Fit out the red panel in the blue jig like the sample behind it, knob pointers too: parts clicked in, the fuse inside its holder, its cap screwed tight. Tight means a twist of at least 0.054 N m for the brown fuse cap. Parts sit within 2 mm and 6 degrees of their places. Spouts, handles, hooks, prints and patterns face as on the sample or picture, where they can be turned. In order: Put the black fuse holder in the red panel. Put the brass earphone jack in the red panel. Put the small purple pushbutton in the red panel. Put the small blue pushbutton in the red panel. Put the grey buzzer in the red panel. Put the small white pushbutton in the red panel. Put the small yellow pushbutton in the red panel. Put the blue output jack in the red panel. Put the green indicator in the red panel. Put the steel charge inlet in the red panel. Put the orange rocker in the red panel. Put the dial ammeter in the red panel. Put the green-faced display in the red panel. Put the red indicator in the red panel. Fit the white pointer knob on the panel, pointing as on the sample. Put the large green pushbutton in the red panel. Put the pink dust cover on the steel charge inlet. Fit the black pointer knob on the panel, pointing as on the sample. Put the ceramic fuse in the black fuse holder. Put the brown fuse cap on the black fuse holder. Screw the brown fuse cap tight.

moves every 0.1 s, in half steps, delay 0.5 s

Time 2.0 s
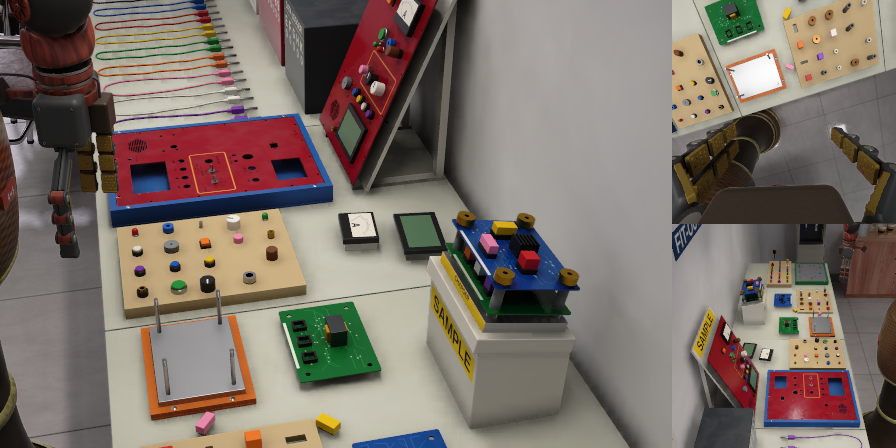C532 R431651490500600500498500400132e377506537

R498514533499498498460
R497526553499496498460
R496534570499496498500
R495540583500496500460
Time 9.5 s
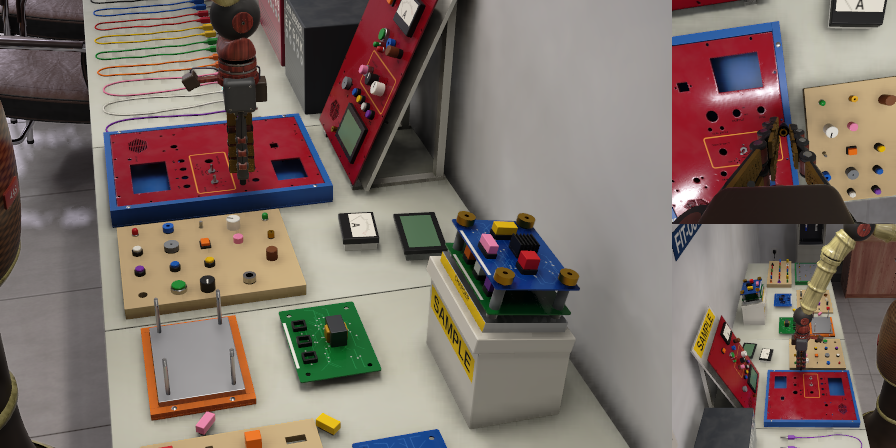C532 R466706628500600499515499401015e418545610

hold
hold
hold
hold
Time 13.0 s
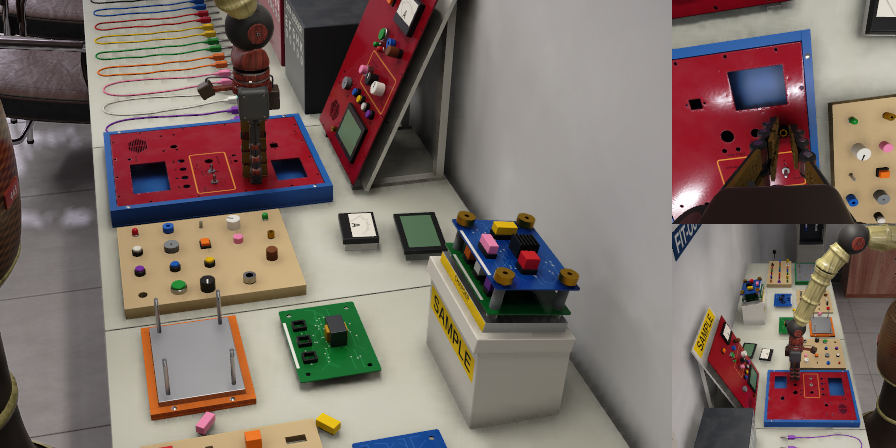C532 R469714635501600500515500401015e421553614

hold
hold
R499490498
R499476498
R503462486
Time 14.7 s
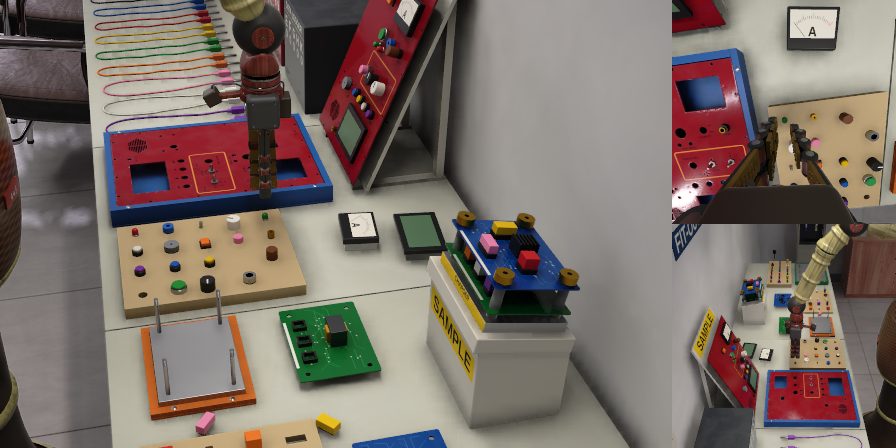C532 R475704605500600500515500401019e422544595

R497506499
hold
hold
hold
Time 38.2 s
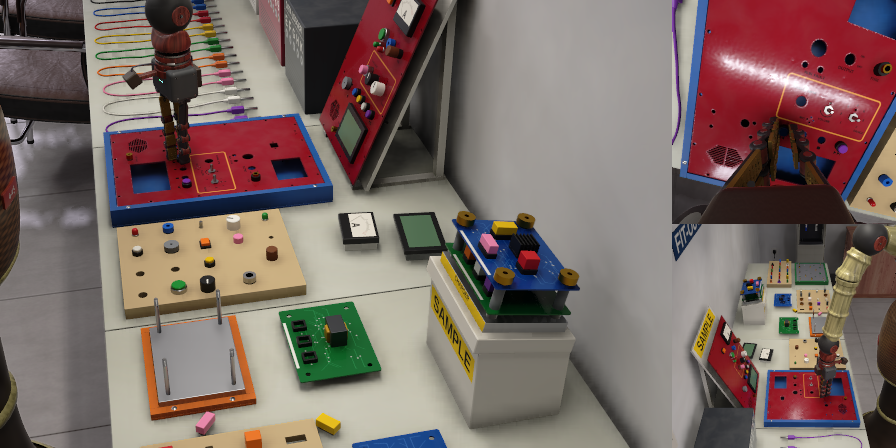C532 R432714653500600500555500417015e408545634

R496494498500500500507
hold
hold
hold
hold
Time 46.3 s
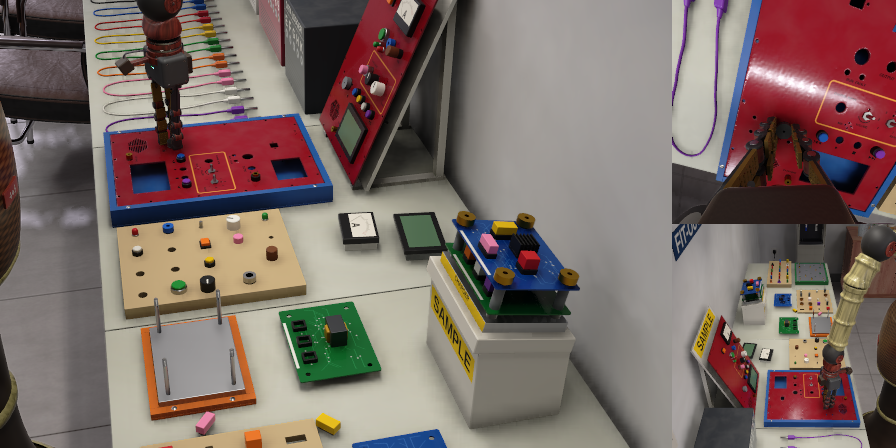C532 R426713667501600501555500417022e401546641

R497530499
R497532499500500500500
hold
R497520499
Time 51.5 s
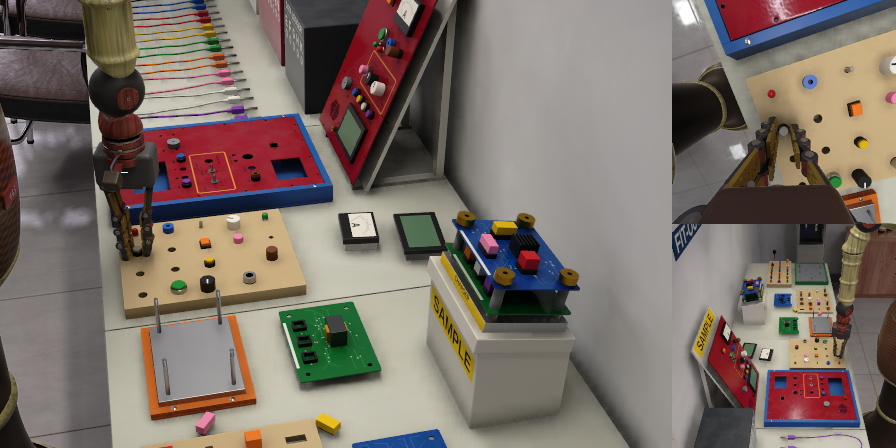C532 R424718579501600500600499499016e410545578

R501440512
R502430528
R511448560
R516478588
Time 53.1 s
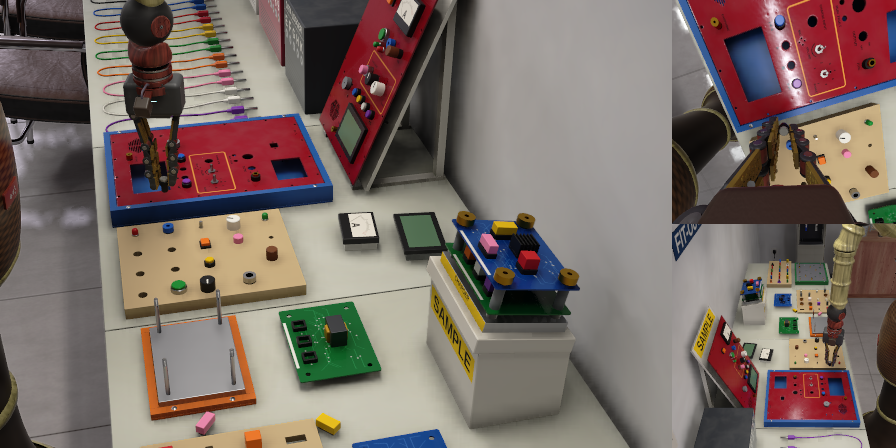C532 R431703614501600500600499498015e417531609

R507518539
R503520515
R498512501
hold
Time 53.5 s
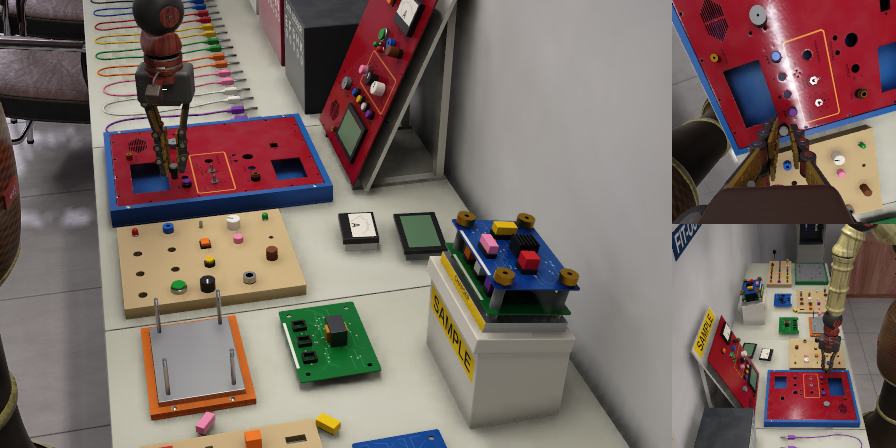C532 R434704629501600500600499498015e414533620

hold
hold
R499498498
R501502497500502500500
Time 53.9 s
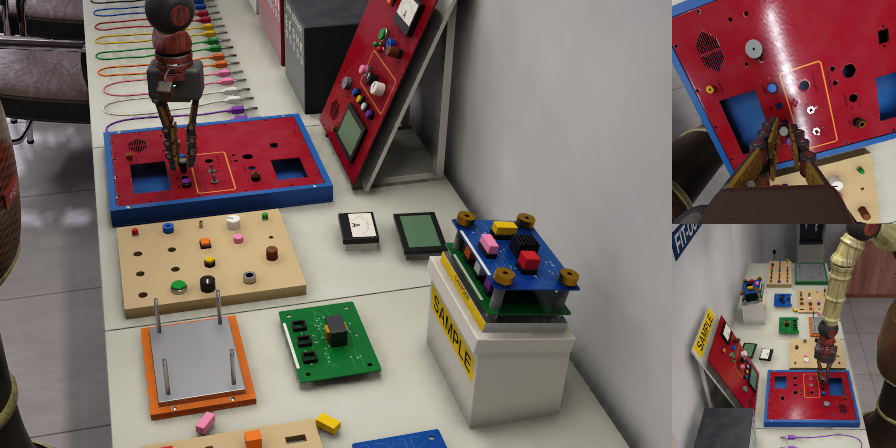C532 R436709637501600500600499499015e415538624

R501506497
R498508497
R496508498
R496512498
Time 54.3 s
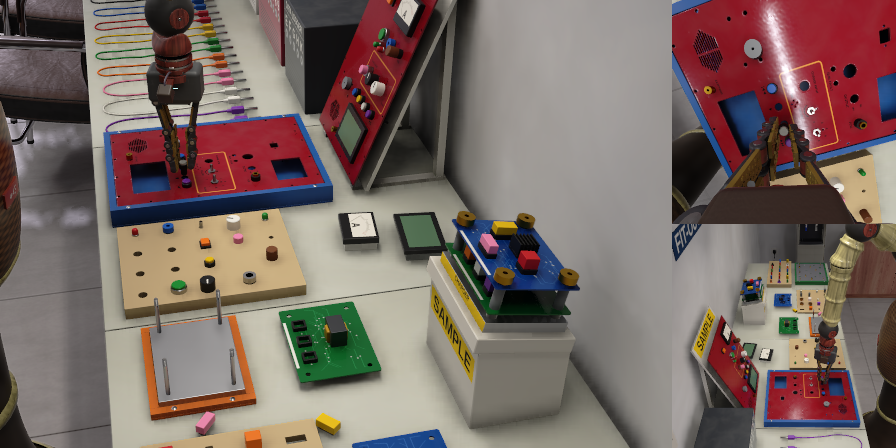C532 R435709637501600500600499499015e415538624

R499516498
R499510498
hold
hold
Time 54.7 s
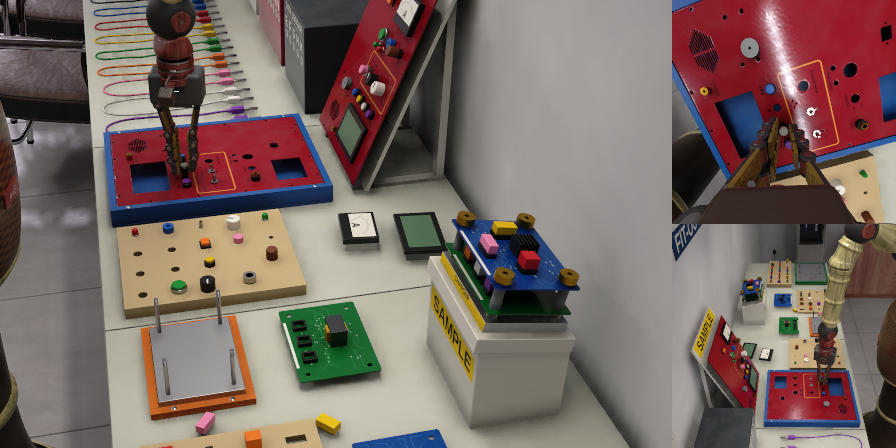C532 R436710637501600500600499498015e416539625

R498506497
R499512498
R499520498
R499528498
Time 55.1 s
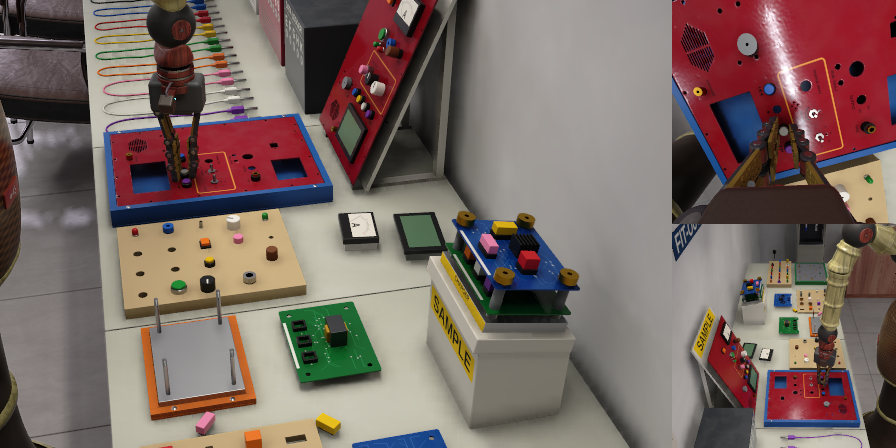C532 R436714637501600500600499498015e417542625

R499530498
R499528498
R499518498
R498506497
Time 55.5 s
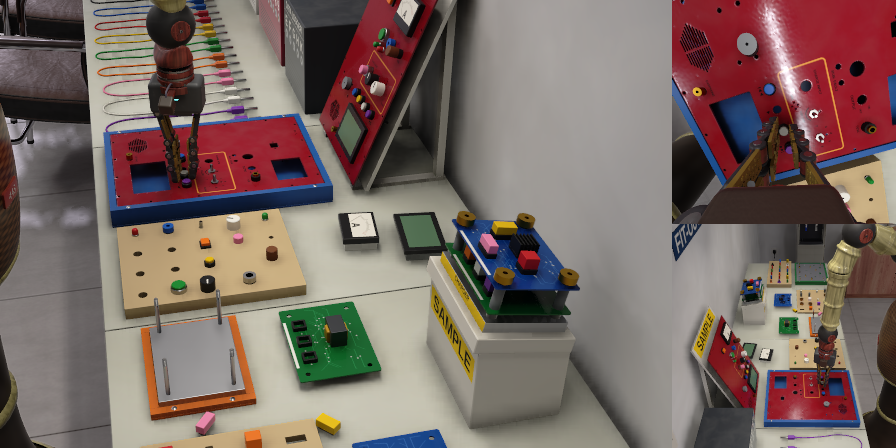C532 R436714637501600500600499498015e418542626

R498498497
R498492497
hold
hold
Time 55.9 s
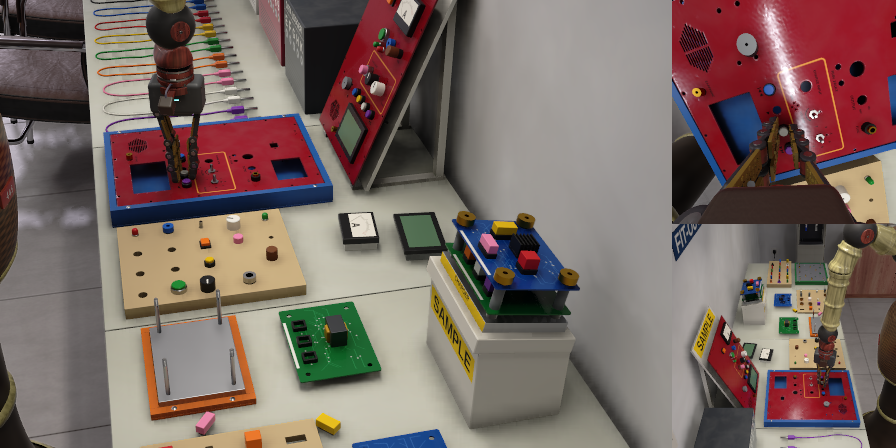C532 R436714637501600500600499497015e418543626

R496492498500500500510
R496492498500500500507
hold
hold
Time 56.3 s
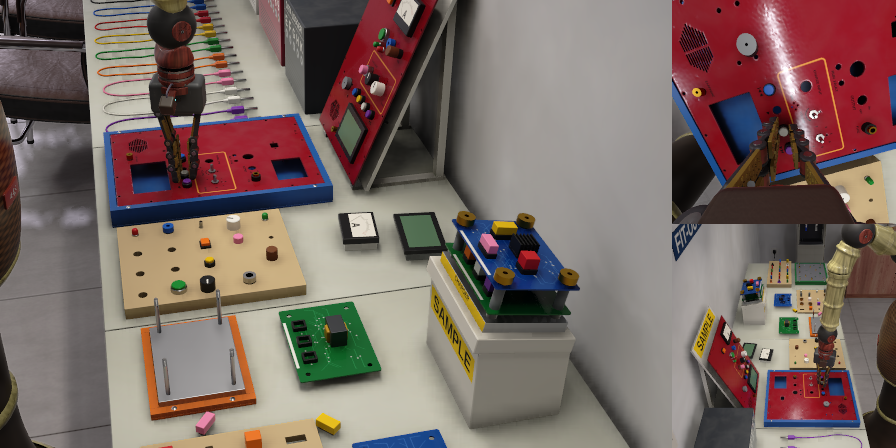C532 R436714637501600500600499498015e418542625

hold
hold
R501488497
R499472496
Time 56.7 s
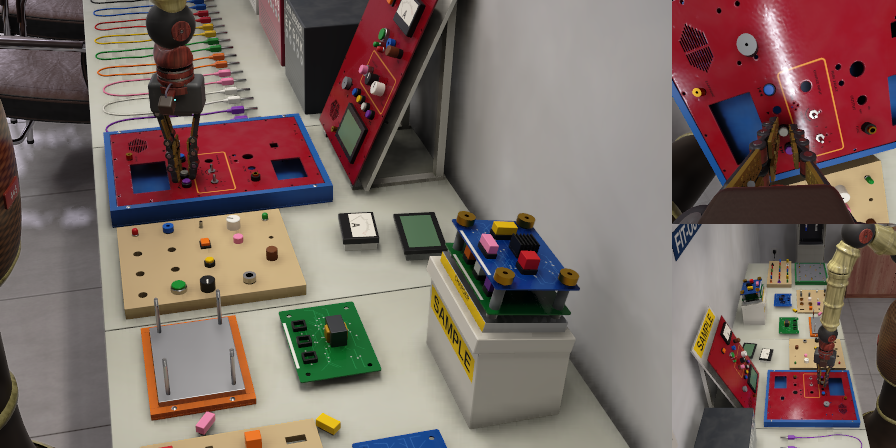C532 R436714637501600500600499498017e417542626

R505462475500498500500
R513466441500494500500
R520478412501490502503
R527490400501488502500
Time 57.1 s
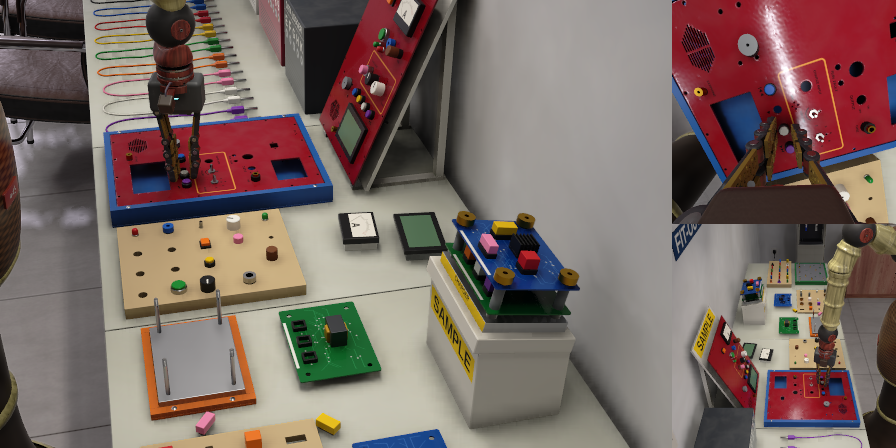C532 R436713637501600500600499498022e417541625

R529496396500488500500
R526498396499488498500
R523498395499486498500
R525498394500486500500
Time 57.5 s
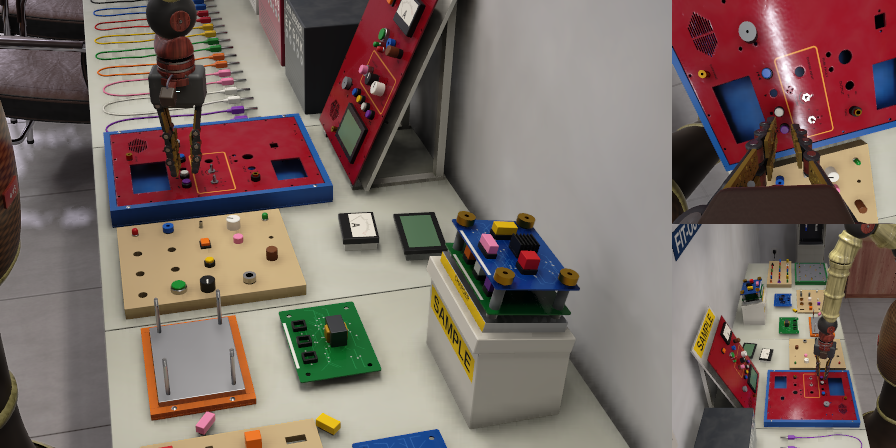C532 R438707628501600500600499501022e417536619

R528498394500488500500
R528498394499488498500
R525502401497488499500
R522510415497490499500
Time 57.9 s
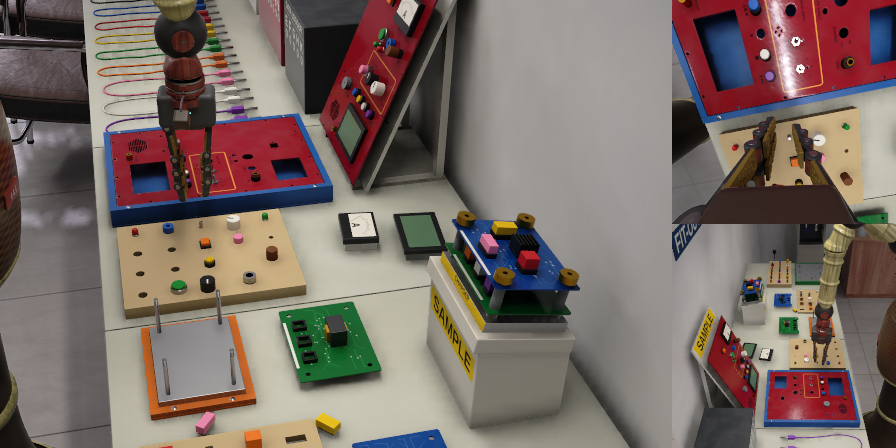C532 R445706603501600501599499511025e424535597

R515518439499492498500
R506524467
R501520487
hold
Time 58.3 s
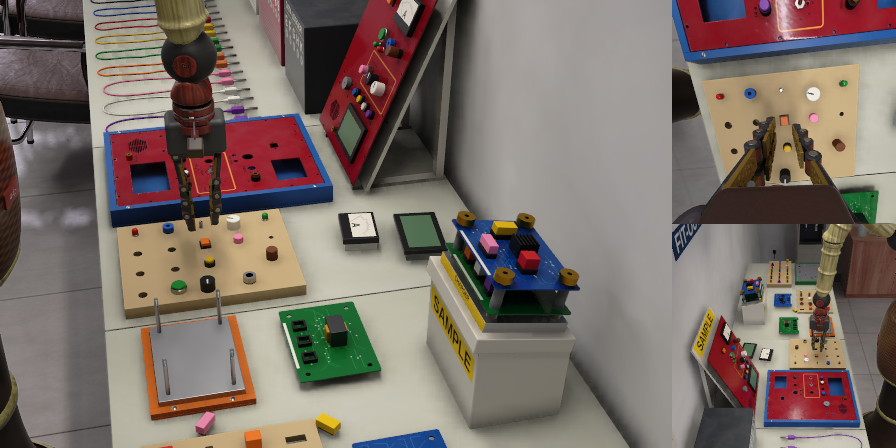C532 R452707580501600501598499520025e428536578

hold
hold
hold
R499514498
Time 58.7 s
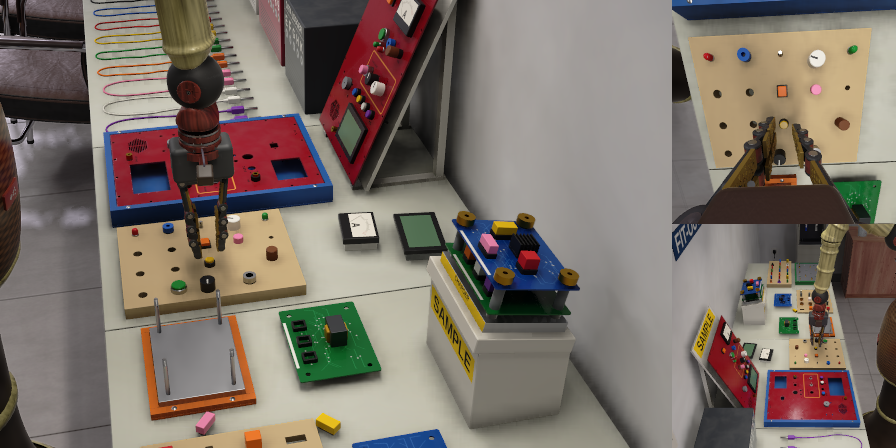C532 R454711571501600501597499524025e430539572

R499530498501500502475
R497528499
R500516500500500500500
R497504499
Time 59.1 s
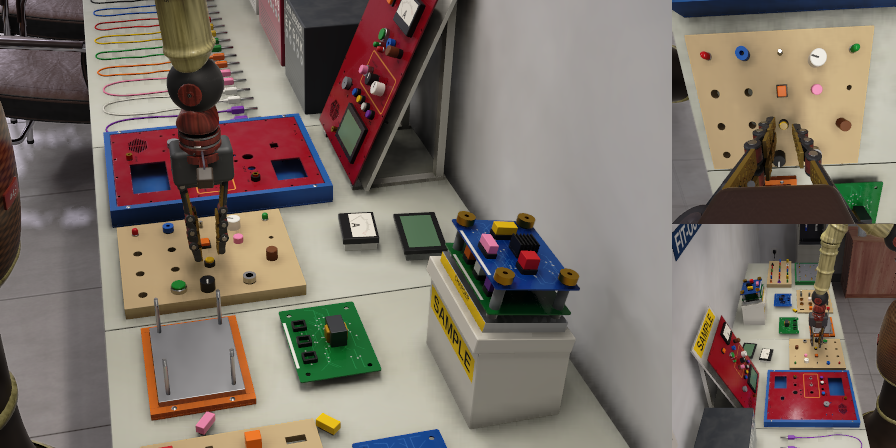C532 R454712572501600500597499523025e431541572

hold
hold
hold
hold
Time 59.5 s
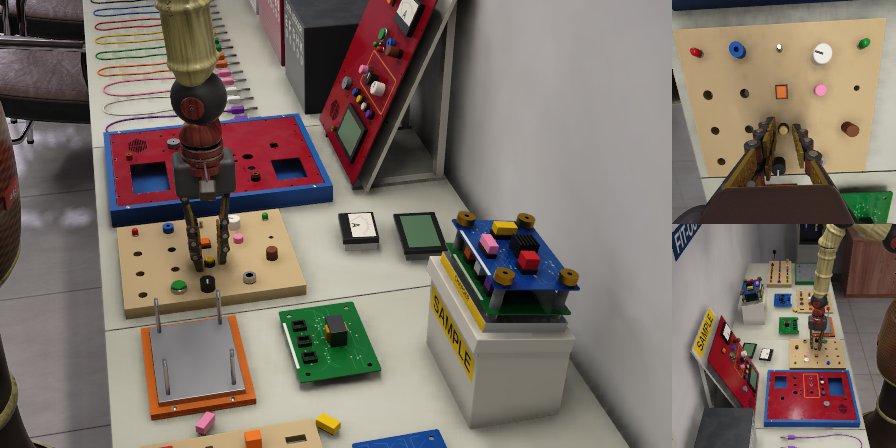C532 R455717572500600501597500524025e433545571

hold
hold
R499480498
R497458502
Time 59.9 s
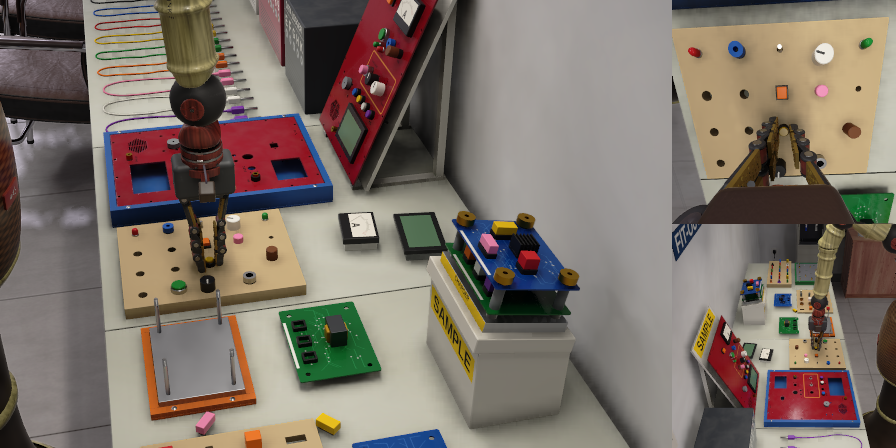C532 R454718572500600500597500524016e433546572

R493436514
R487428535
R480450567
R472480594
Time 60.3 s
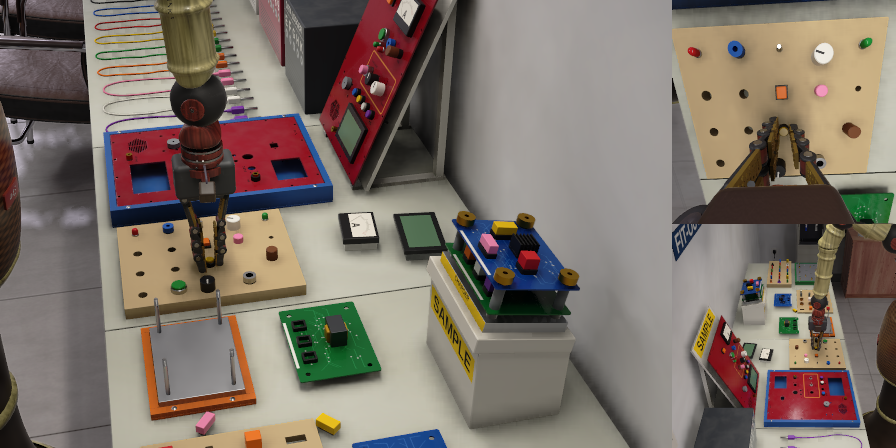C532 R454716572500600500597500524015e433545572

R468496606
R469496608
R468498606
R468498603
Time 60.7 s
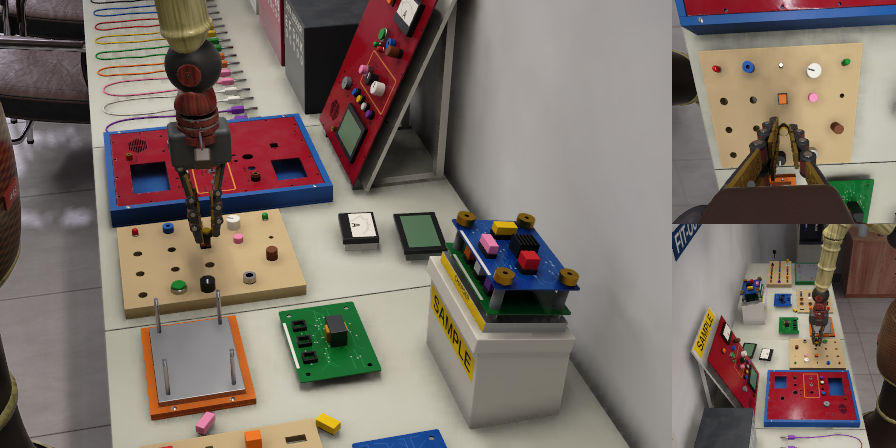C532 R452704580501600500597499523015e426533579

R468498603
R470498605
R468498606
R470498605
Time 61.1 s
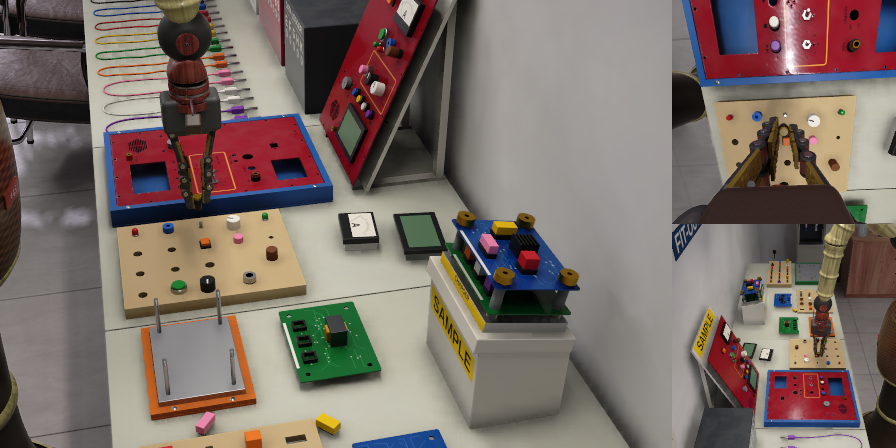C532 R445704604501600500597500524015e422533597

R473504593
R477512576
R486520548
R493522522
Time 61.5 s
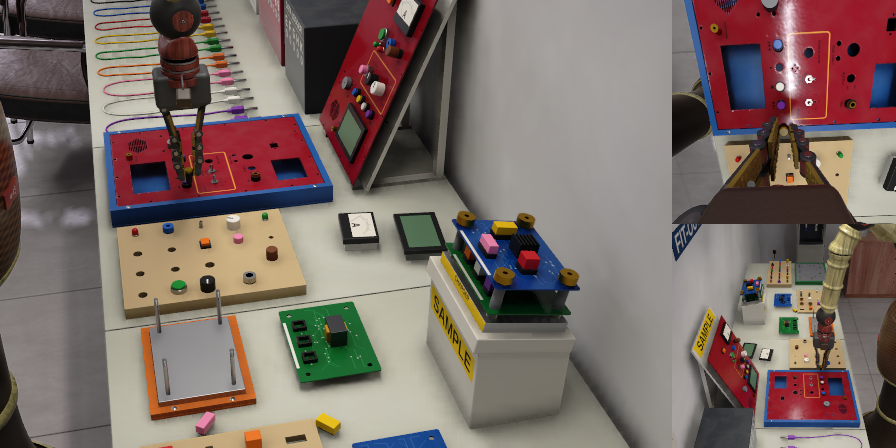C532 R439704627501600500597499524015e416533615

R496514505
R499502498
hold
hold
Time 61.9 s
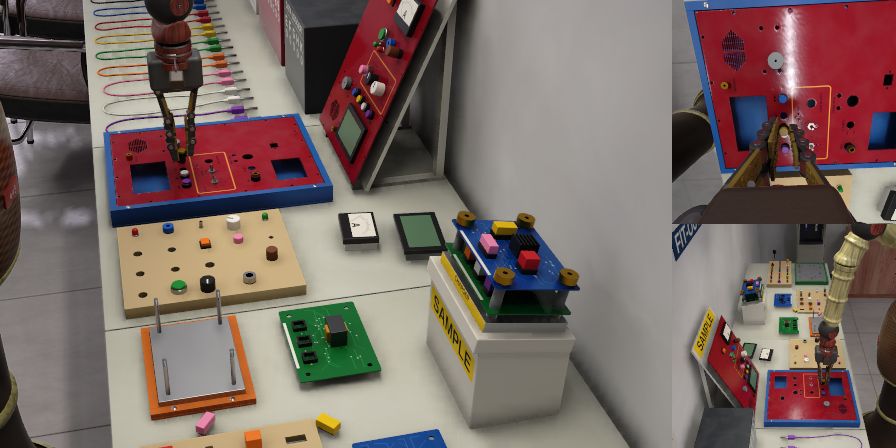C532 R434706644500600500597500524015e411536628

R497502499499500498500
R497508499
R499510498
R498510497
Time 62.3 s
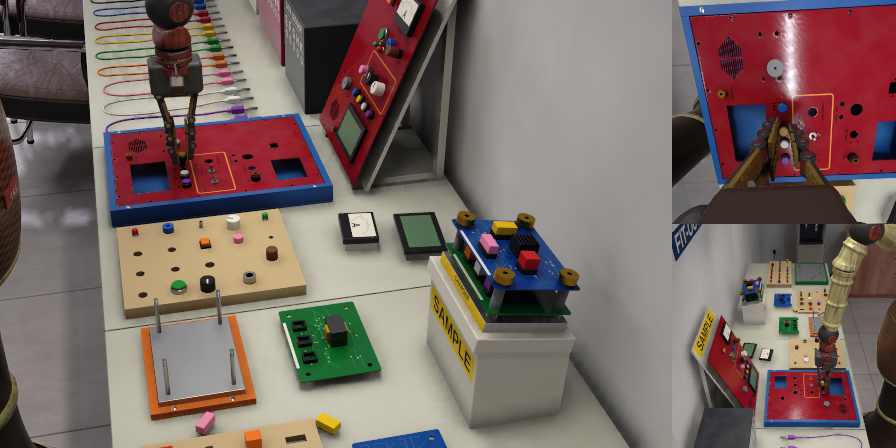C532 R434709645500600501597500524015e412538629

R498512497
R498516497
R499510498
hold
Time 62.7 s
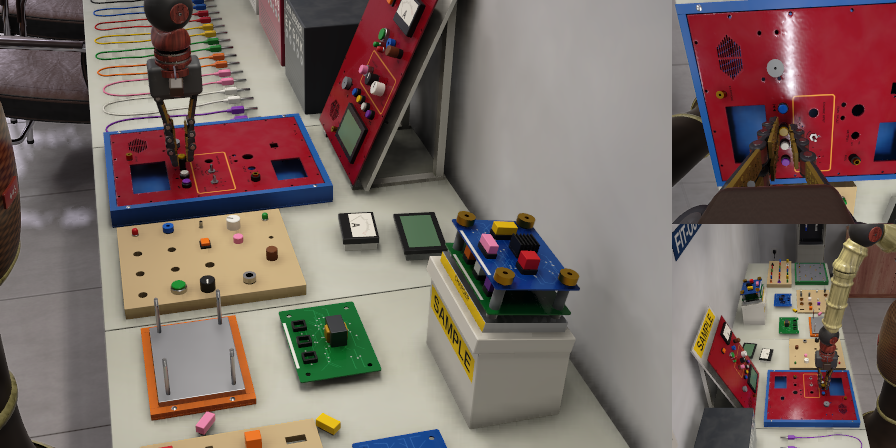C532 R434710645501600500597499524015e412540630

hold
hold
R499506498
R499514498
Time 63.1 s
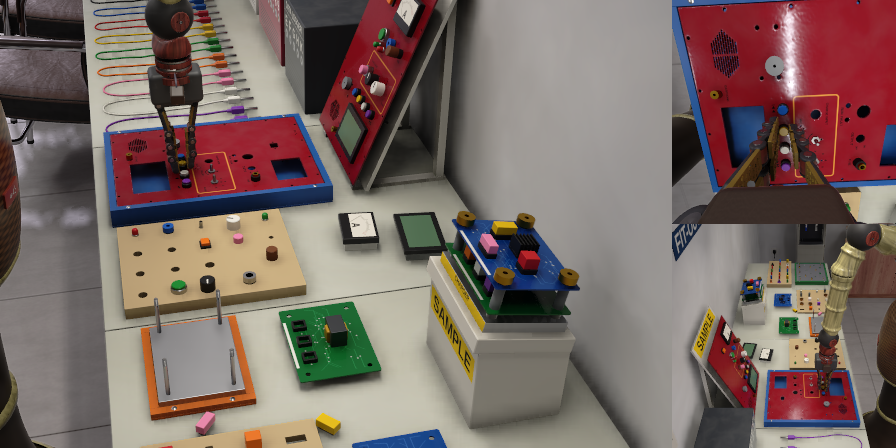C532 R434714645501600500597499523015e413543630

R499524498
R499532498
R499534498
hold
R499520498
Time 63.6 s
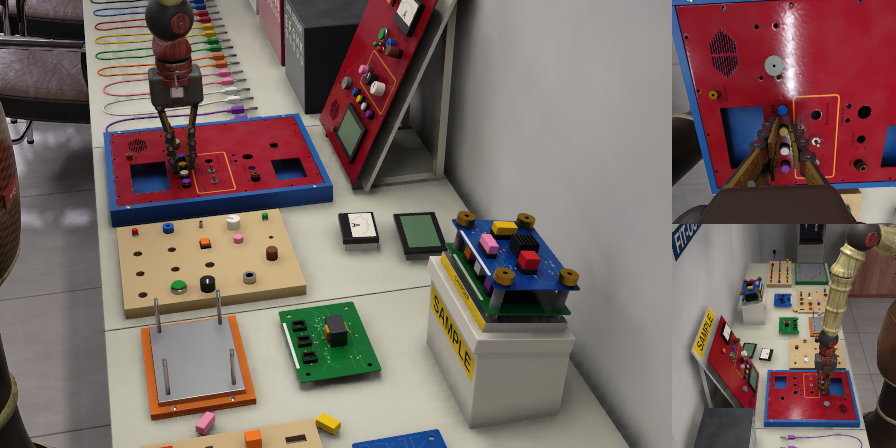C532 R434714645501600500597499524015e414543630

R499508498
R497500499
R496494498
R496492498
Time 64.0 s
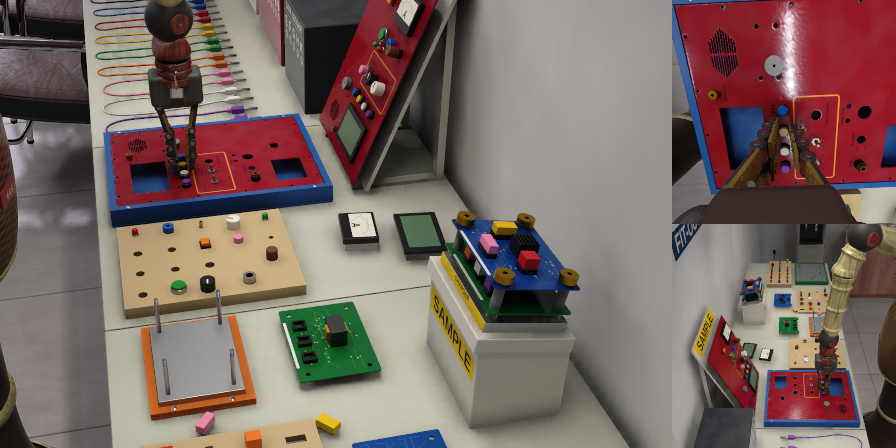C532 R434714645501600500597499524015e414544631

hold
hold
R496492498500500500510
R499492498500500500507
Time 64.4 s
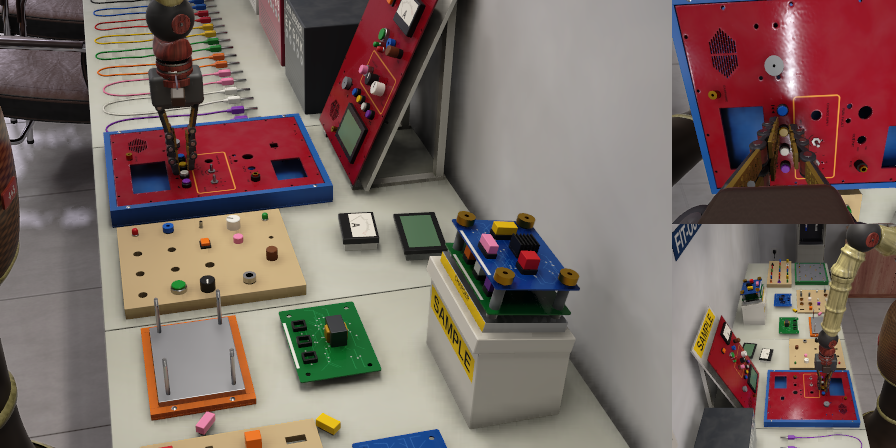C532 R434714645501600500597499524015e414543630

R499492498
hold
hold
hold
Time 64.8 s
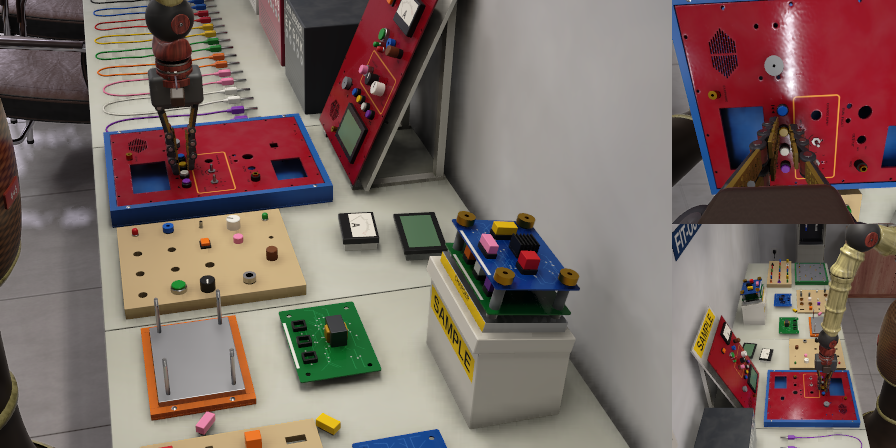C532 R434714645501600500597499524015e413543630

R499490496
R499474491
R498466468
R496472430
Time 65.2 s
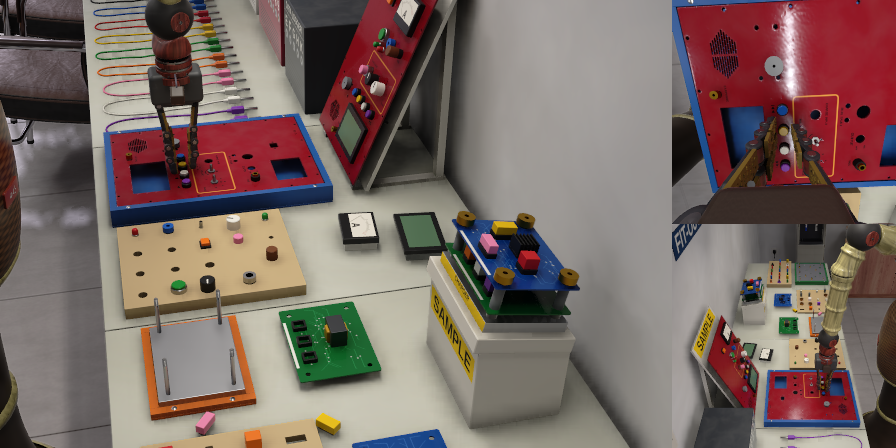C532 R434713645501600500597499524022e413543630

R496484401500500500504
R498490390
R497496389
R496498390
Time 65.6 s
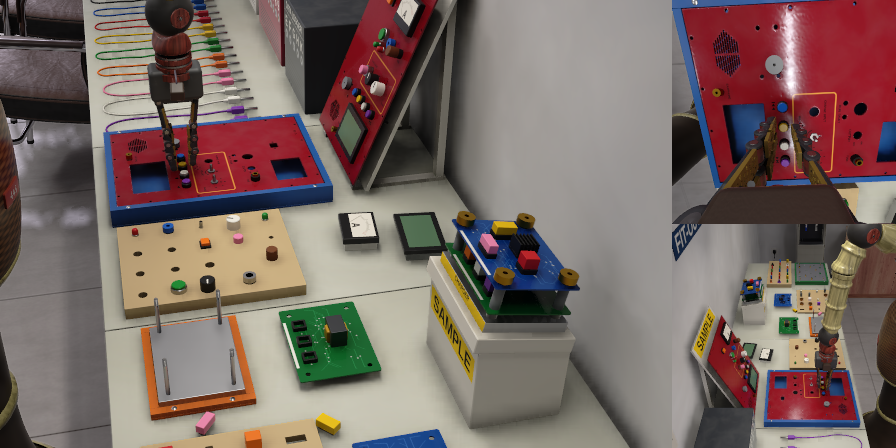C532 R434709642501600500597499524022e412539627

R497502396
R498506407
R498510429
R503514457
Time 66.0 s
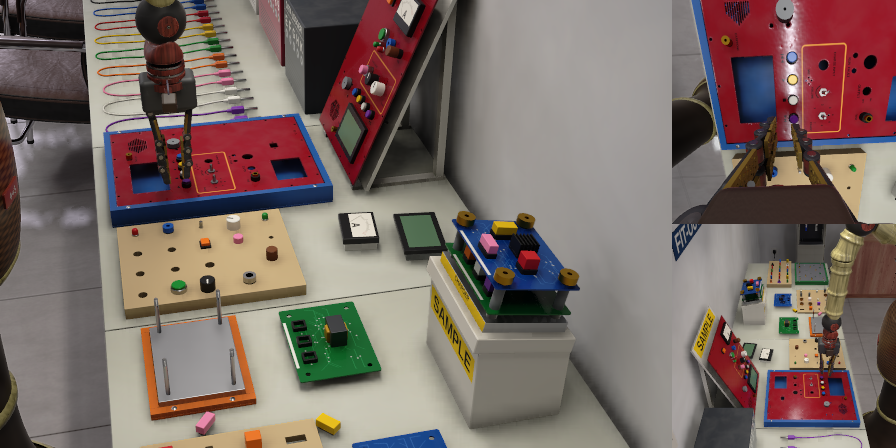C532 R434708619501600500597499523026e418535612

R504514481
Re523510502
Re521502505
R499496498
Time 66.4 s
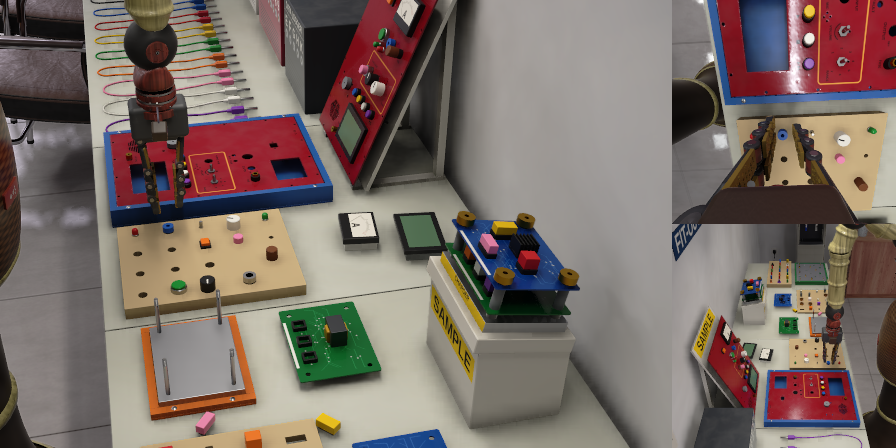C532 R433709601501600501597499523026e423536599

Re522502504
Re523502506
Re524502508
hold
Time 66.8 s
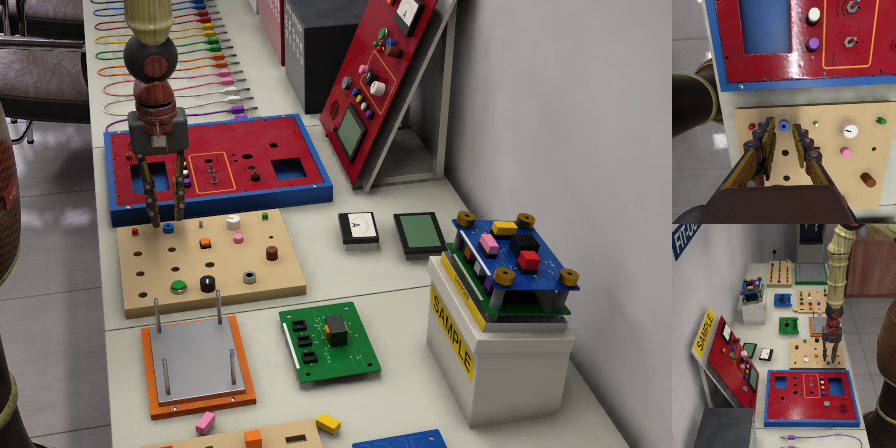C532 R434712597501600500597499523026e424539594

hold
R496514498
R496530498500500500474
R497528499
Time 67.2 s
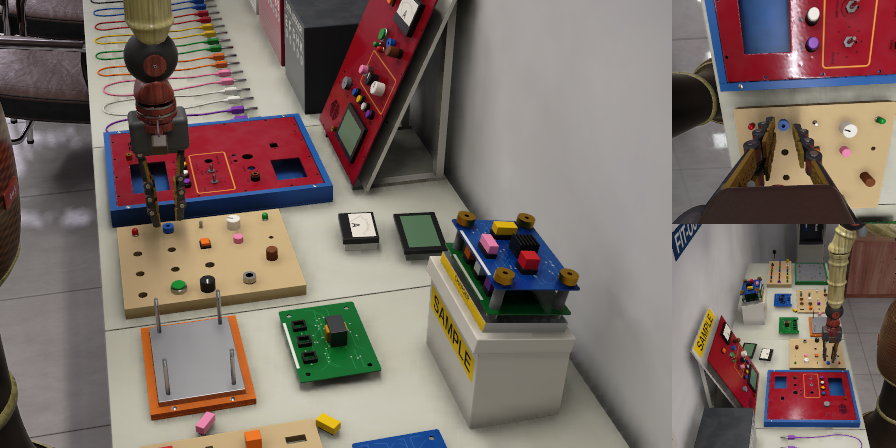C532 R434712597501600500597499524026e424539594

R499514498
R499504498
hold
hold
R496480498
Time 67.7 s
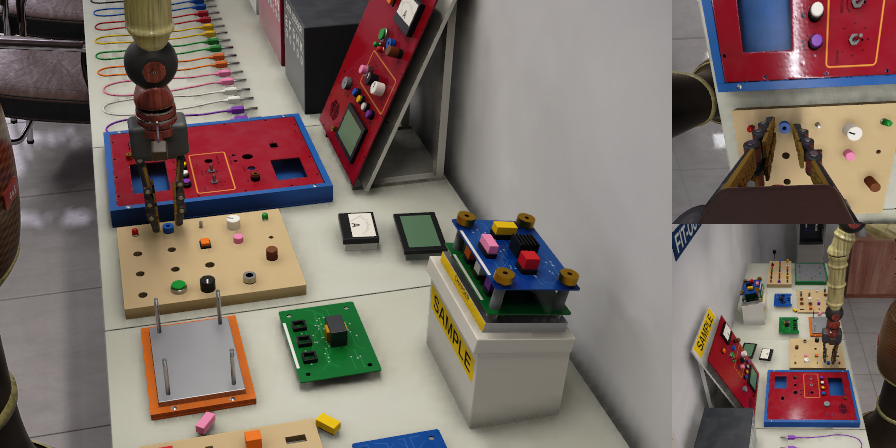C532 R434716597500600500597500524026e426544595

R498462501
R506446513
R517438529
R536450553
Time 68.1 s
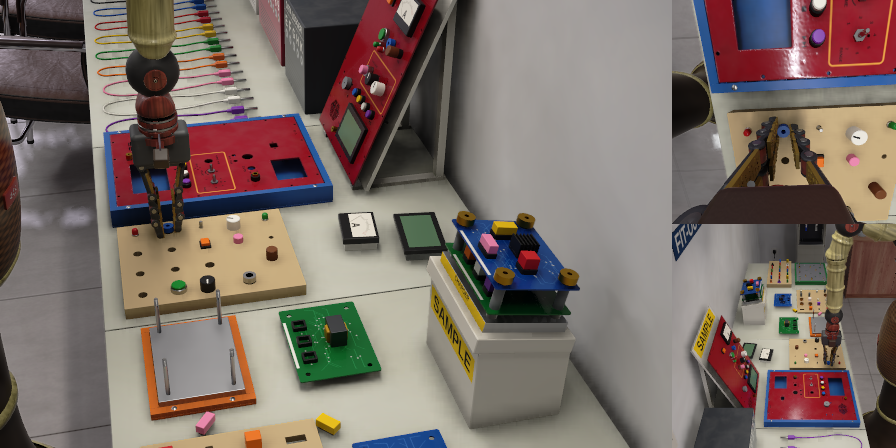C532 R434718597501600500597499524017e426545595

R550470575
R557486585
R557492585
R554496584
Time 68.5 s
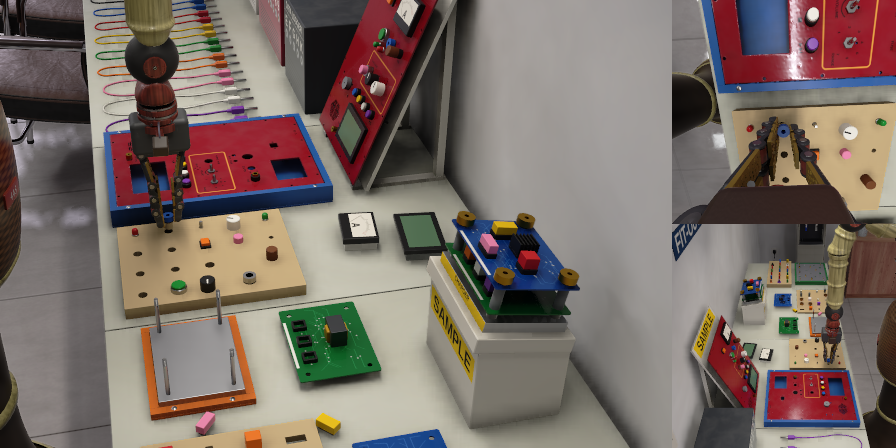C532 R435709599501600500597499524016e421535596

R552496581
R552498581
R552502581
R546508572
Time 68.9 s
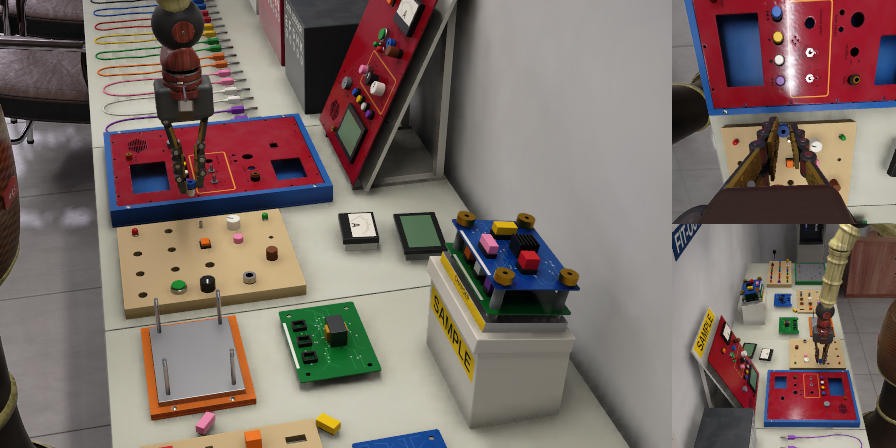C532 R446704616500600500597500524016e418535607

R539512558
R525514536
R511514517
R502508503
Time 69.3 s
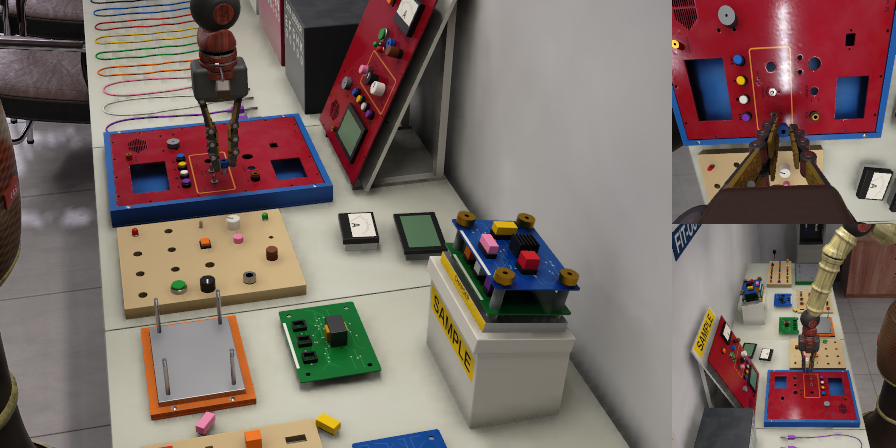C532 R458704634500600500597500523016e419540616

hold
hold
R497496499
hold
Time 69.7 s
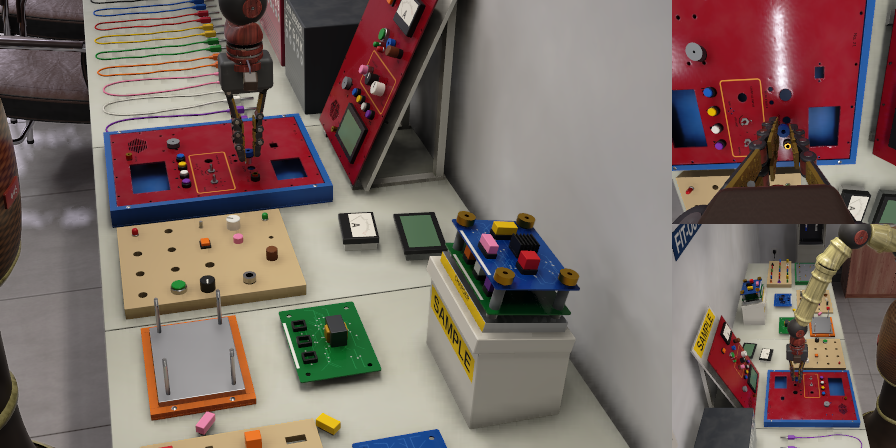C532 R466707646500600500597500524016e421547621

hold
R497496499
hold
hold
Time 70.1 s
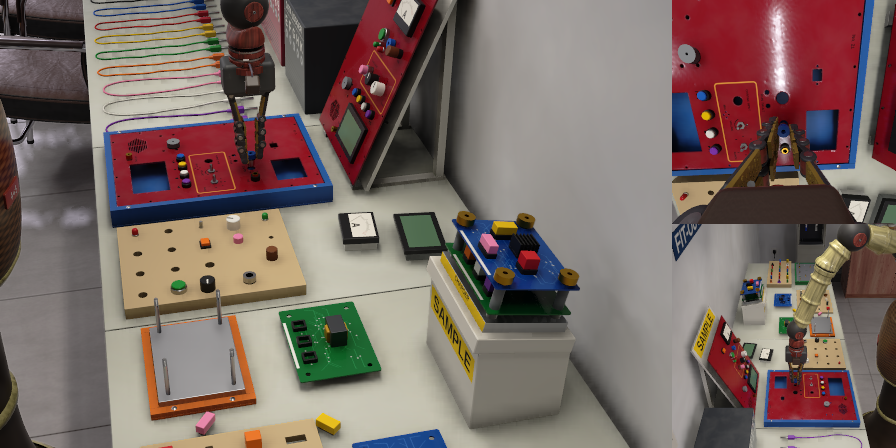C532 R466708646501600500597499523016e421547621

hold
R498500497
R499504496
R499508496
R499508498
R497512499
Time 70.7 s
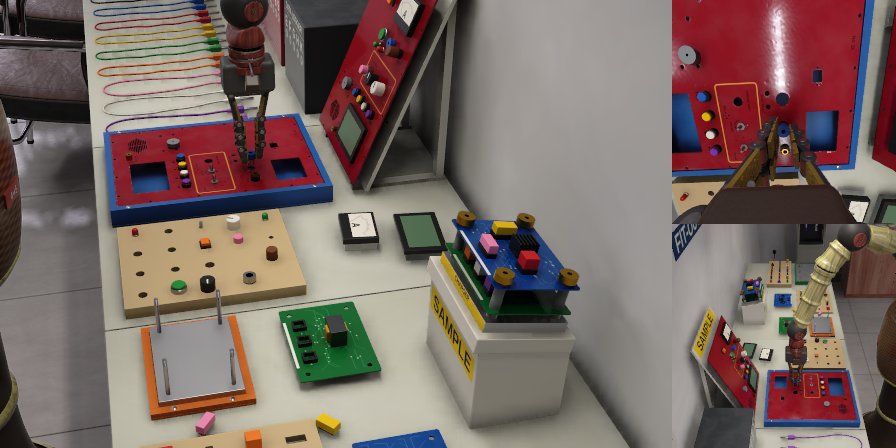C532 R466708646501600500597499524016e421547622

R497516499
R499510498
hold
hold
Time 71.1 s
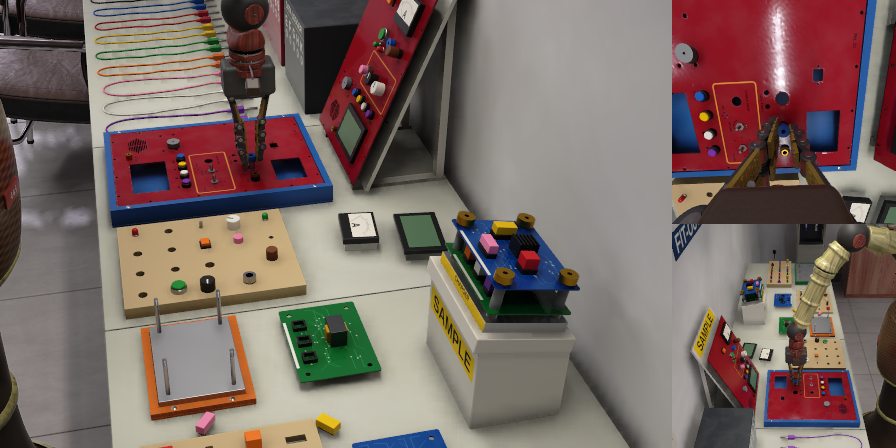C532 R466710646500600500597499523016e421548622

hold
hold
hold
R498496497
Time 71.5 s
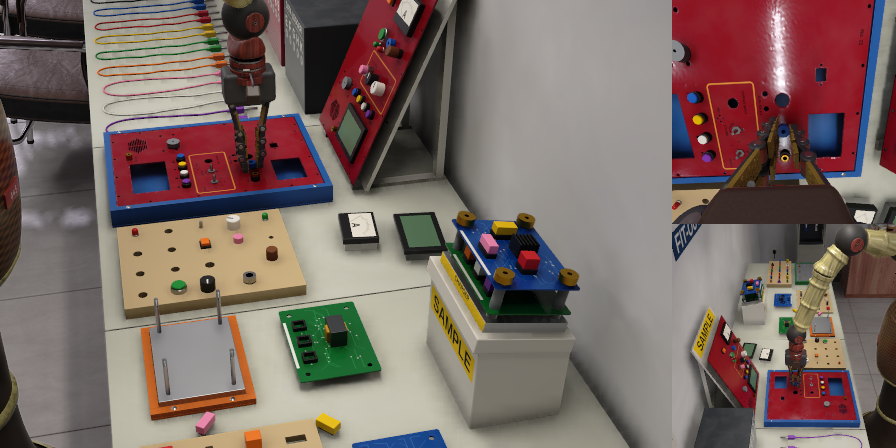C532 R466713646500600500597499524016e422551622

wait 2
R498504497
R498514497
R498522497
R498530497
R498532497
